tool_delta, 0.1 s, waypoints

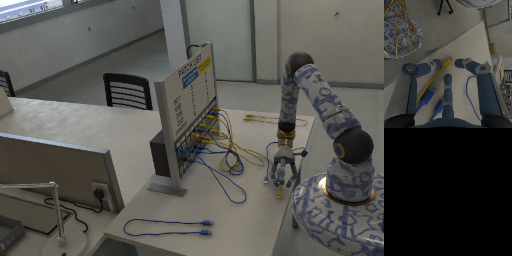R 256 895 1133, -24 63 -74, -92 -39 -4, 32, tips 0 -24 146, 21 12 146, -20 12 146. Base. Camera 938, -6 47 88, 99 12 0

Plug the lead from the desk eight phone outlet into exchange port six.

R495506531498499502488t500503499i496497498m504498498 B500500500
